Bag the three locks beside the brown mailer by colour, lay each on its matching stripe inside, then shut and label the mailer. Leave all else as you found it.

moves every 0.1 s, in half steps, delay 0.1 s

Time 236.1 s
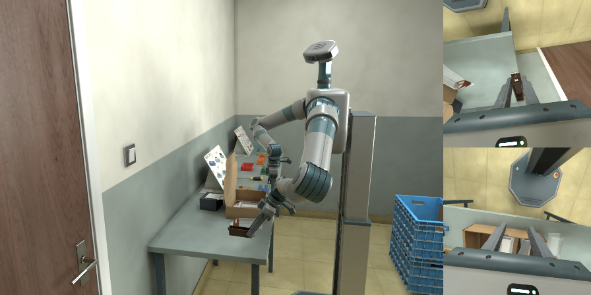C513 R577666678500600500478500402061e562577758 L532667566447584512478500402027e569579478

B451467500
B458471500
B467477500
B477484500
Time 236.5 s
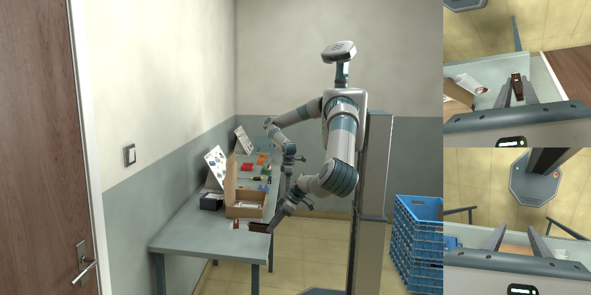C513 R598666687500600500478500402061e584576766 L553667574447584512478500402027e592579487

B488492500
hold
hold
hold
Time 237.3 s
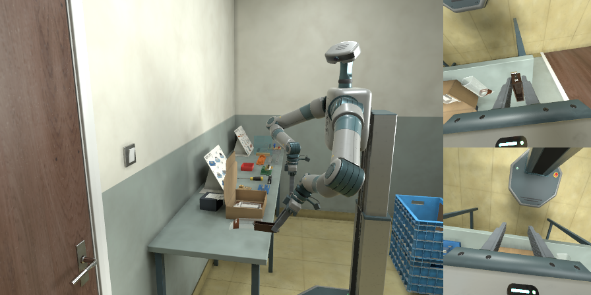C513 R602666688500600500478500402061e591577769 L558667576447584512478500402027e599579490

hold
hold
hold
hold
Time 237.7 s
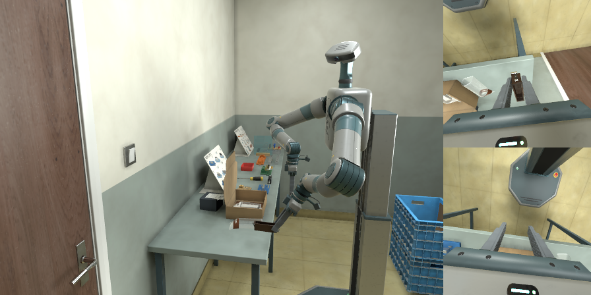C513 R602666688500600500478500402061e591577769 L557667576447584512478500402027e599579490

hold
R479494485500498500525 L514502529499496502500
R451488466 L525508560497492505500
R416480442500494500500 L539514597495486505500
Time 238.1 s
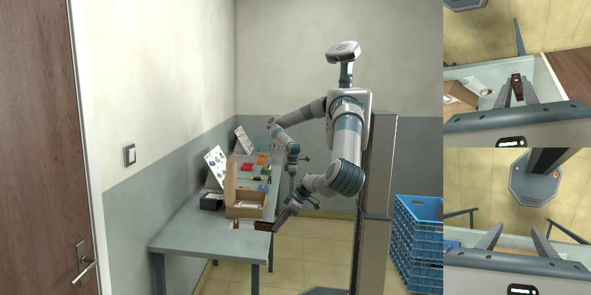C513 R601666687500600500478500402086e590576769 L558667578447584511479500402027e599580490

R395474427500494500500e424464427 L549518619496482507500e495668619
R382472418500492500500e420460418 L555520634496482507500
R379470413498492501500e425458415 L559522639496484507500
R378470411498492501500e433462415 L562524643495488505500
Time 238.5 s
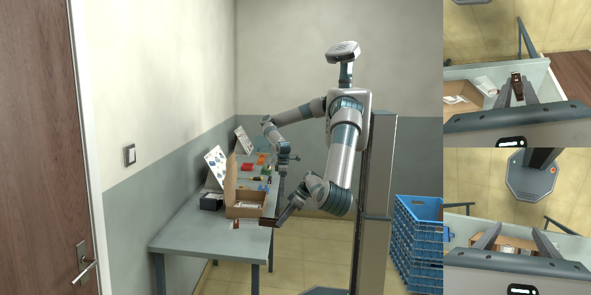C513 R584662676500600501482501402086e579572758 L566671597443582504488497401027e598604507

R379470413499492502500e439464413 L562524643497492505500
R379470413499494502500 L562526645
R379470413499494502500 L559530639500498500500
R378468411498492501500 L549544619500500494500e525560624
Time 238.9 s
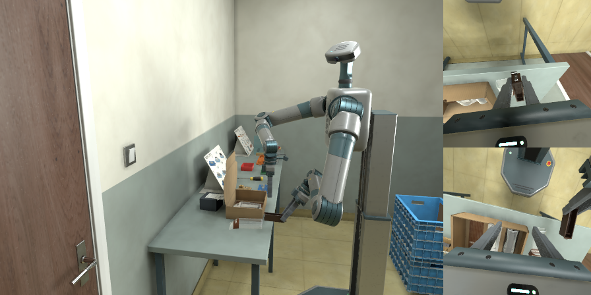C513 R563658661500600500486500401086e568566744 L576675620441581500493495400027e602627534

R379470413500492500500 L535562592501500487500e514538591
R379470413501492502500 L519574555500500484500e503516549
R384472416501494502500 L507572527502500483500e499506519
R401474427499494502500 L502550506501500487500
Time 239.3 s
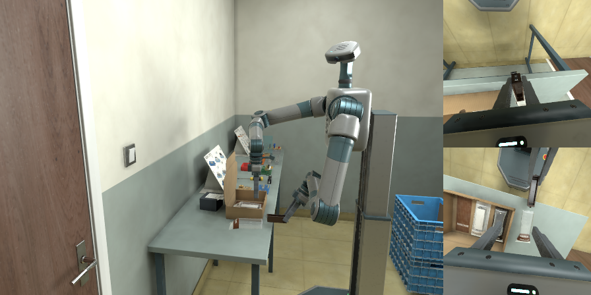C513 R543653647501600500490501400086e561562728 L581686635446584499493494400027e606636551

R425480444
R456486468499496502500 L502506499
R480492487
hold
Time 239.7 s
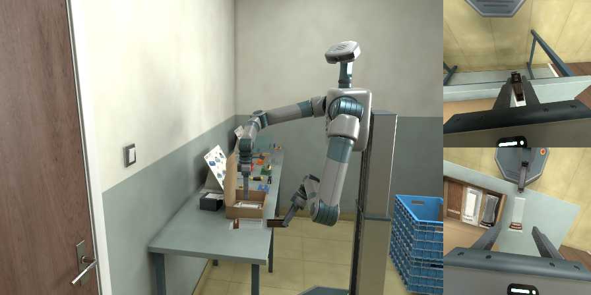C513 R531650638501600500493500400086e558560716 L581691635450587500493495400027e606636551

hold
hold
hold
L499498496
L494498493500502500500
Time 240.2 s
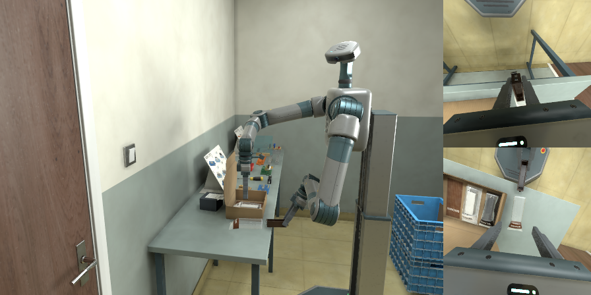C513 R530650638500600500493500400086e558560715 L581690635450587500493495400027e606636551

L481498493
L468500498
L457500501
L452498505
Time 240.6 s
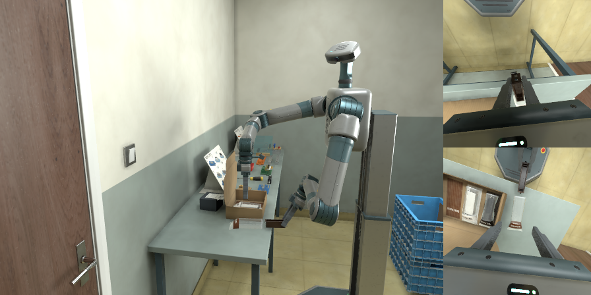C513 R530650638500600500493500400086e558560715 L578691634450587500492495400027e605635550

L445498505e464488504
L439496506e460486505
L433498506e456484506
L431498506e458484505
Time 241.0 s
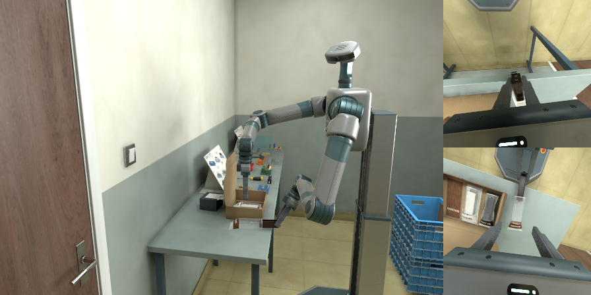C513 R530650638500600500493500400086e558560715 L569691634450587500492495400027e600633550

L433498506
L443496505
L462496504
L482496503501500502511
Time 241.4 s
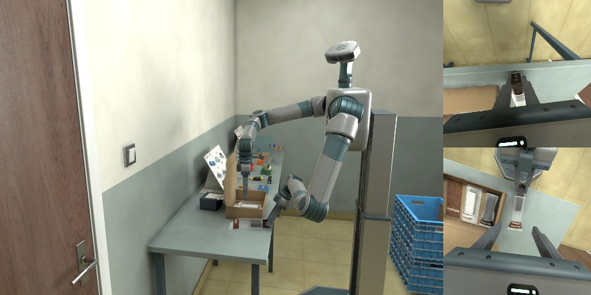C513 R530650638500600500493500400086e558560715 L558691635450587500492495400027e594631551

L494498502
hold
hold
L504498501
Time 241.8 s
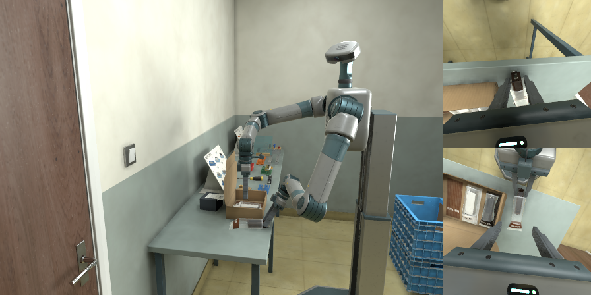C513 R530650638500600500493500400086e558560715 L555691636450586500492496400038e592630551

L518500499502500508500
R504504501500500500490 L535500499504500515500
R513532501 L553502496506500523500
R522568498500502500500 L561500496507500527500e550514484
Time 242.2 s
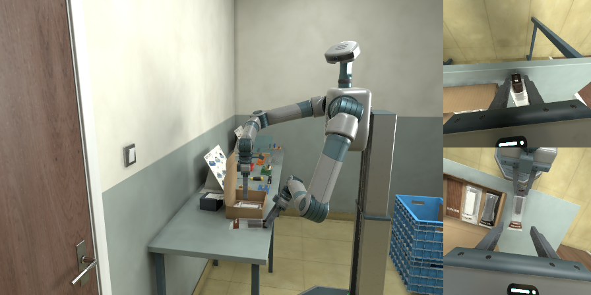C513 R530651638500600500493500400076e558560715 L558691635446584501492496400038e595631550

R534610497 L559500496507502525500
R540634495e521580478 L549500499506502523462
R538630494 L533500499
R532606495 L519500501502500508500
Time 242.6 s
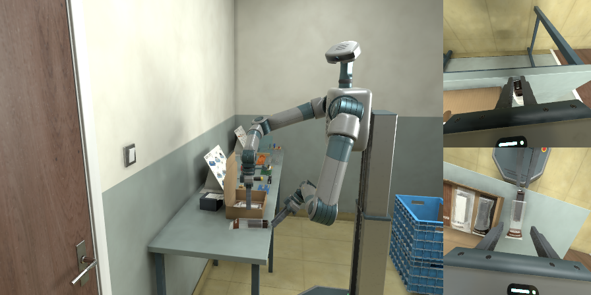C513 R535668637501600500492500400076e560569713 L567691635435576505492499400005e603633548

R520566499
hold
R504508501
hold
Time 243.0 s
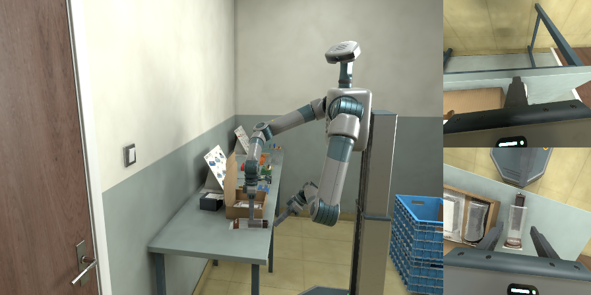C513 R538679637500600500492500400076e563578710 L568691635433574505492500400000e605634547

hold
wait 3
R503498503
hold
hold
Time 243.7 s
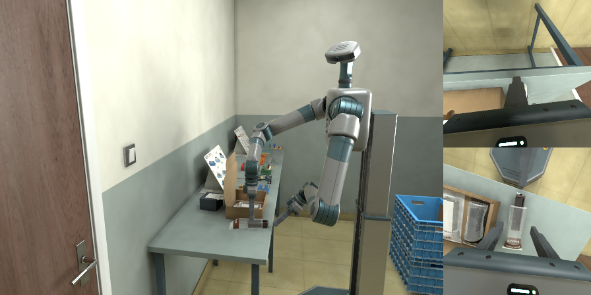C513 R538680637500600500493500400076e563578710 L568691635433574505492500400000e605634547

hold
R503528503 L497500503
R501558504 L493500504500498500500
R503580503
R501578502501500502461 L495500504
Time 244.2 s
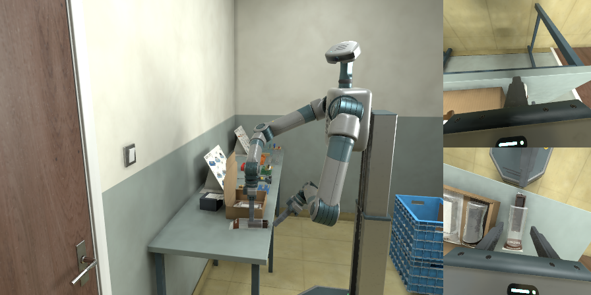C513 R538683637500600500492500400076e564580710 L568691635433574505492500400000e605634548

R502554501 L486500502
L476500502
L466498503
L462498504
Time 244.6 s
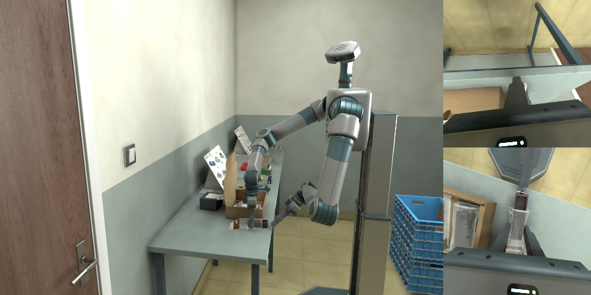C513 R538694637500600500492500400037e567587707 L565692635433574505493500400000e604634548

L460498505
R502500501 L460498505e470490504
L460498505
L460498505
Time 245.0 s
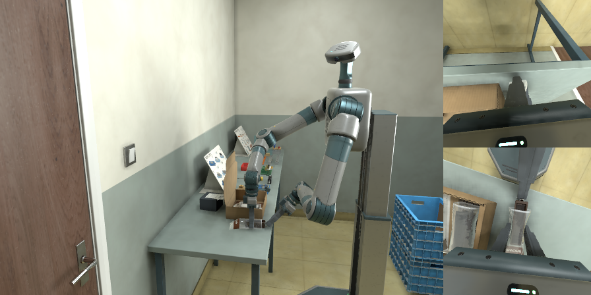C513 R538694637500600500492500400037e567587707 L559692636433574505493500400000e600633549

L464500504
L466498503
L478498502
R502498501500500500490 L494496502
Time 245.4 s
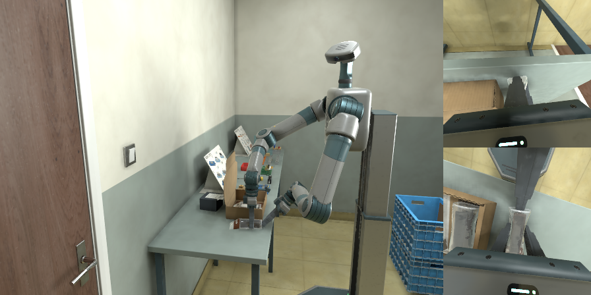C513 R538694637500600500492500400037e567587707 L552692636433574505493500400000e597632549

R502498501500500500490 L525494499
R503500503500500500490 L555486497e520506497
R502504501500500500490 L580470497499500498500e528508495
R502498501500500500490 L586450495e528508495
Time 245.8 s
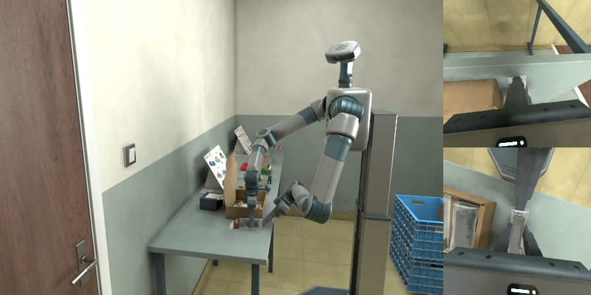C513 R538693637500600500492500400029e567587707 L554691636433574505493500400000e598632549

R502472501500500500490e489478507 L574438497499500496500
R502438501e480458518 L557438497498500494500
R501400504e472436528 L533454499
R505378509e473426538 L517474502499500498500
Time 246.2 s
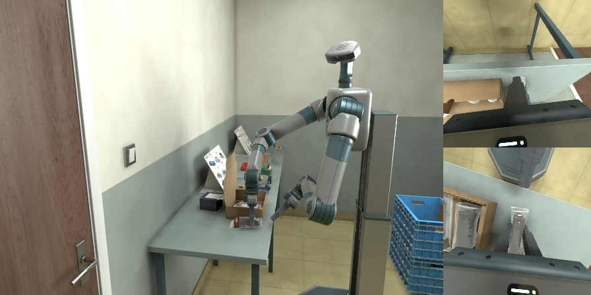C513 R538690637499600500492500400029e565584708 L566683635435576505493500400000e601633548

R509376533e479426560
R513392565499504498500e490434584
R521428606499506498500e506448612
R527460638499508498500e522460633 L502498501
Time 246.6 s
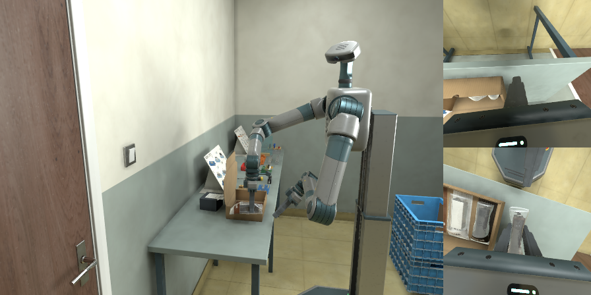C513 R539671641499600500492500400029e562572717 L568680635436577505493500400000e602633548

R530486658499508498500
R531496661500510500500
R532500663502510499500
R532500663502510499500e565478634
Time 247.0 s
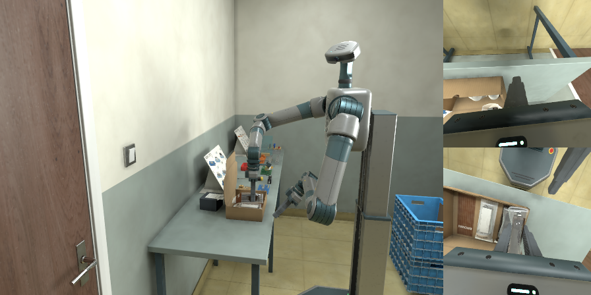C513 R543667665500600499487499401029e567567740 L568679635436577505493500400000e602633548

R532500663502510499500e573472630
R531500661500510500500e579472624
R532500655500510500500e582474612
R529504644500508500500
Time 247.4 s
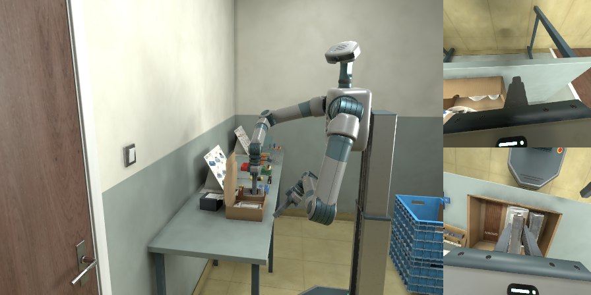C513 R548667691499600500482500402029e579563762 L568679635436576505493500400000e602633548

R515516610
R502530570502504499500
R497530534
hold
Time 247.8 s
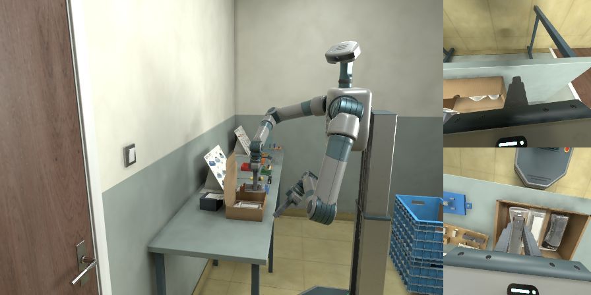C513 R551669712500600499478499402029e590561775 L568679636436576505493500400000e602633548

R498504501500500500500
hold
hold
R502498499
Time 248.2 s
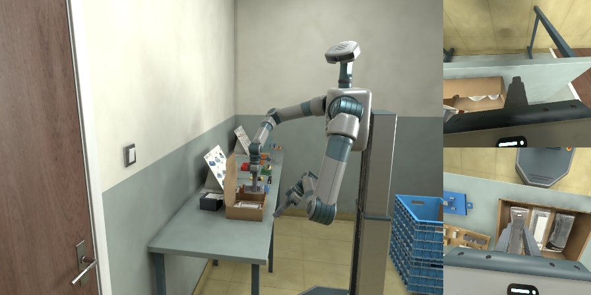C513 R550672713500600500478500403029e591562775 L568679635436576505493500400000e602633548

R499512498
R495534497
R493560498
R493576498e490546472
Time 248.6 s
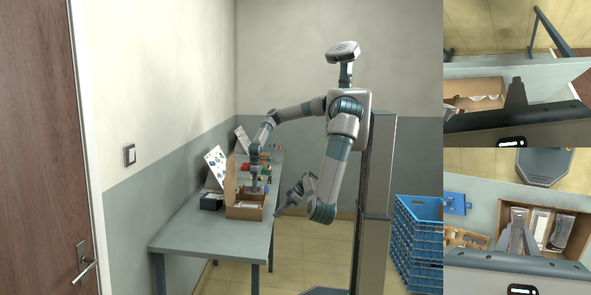C513 R550674713500600500477500403029e591564775 L568679635436576505493500400000e602633548

R496580499e493546473
R498572499e493542473
R500558500
R502546499
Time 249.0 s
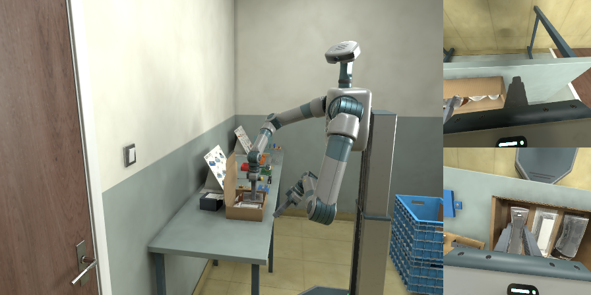C513 R549687713501600500477500403029e589571770 L568679635436577505493500400000e602633548

R502530499
R502516499
R502506499500500500531
hold
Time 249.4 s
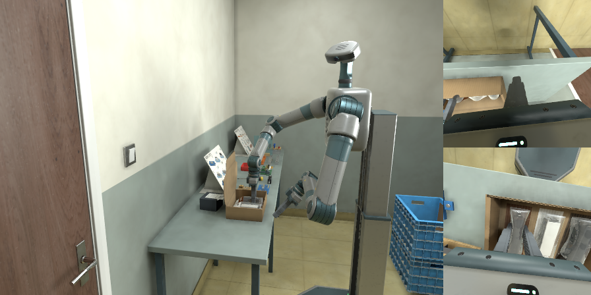C513 R549693713500600500478500403029e589575769 L568679635436576505493500400000e602633548

hold
hold
R501480498
R503450497
